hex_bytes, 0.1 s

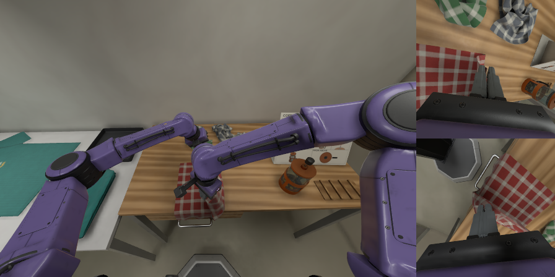R -13 504 214, -5 100 -1, -73 -3 69, 2. L -13 519 462, 39 88 25, 91 -41 4, 6. Base. Head 0 45. Camera 1544, 0 71 71, 100 0 0

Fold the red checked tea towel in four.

8608458997EF810803FCC7E87658377B77D17EFFFF800800800800800
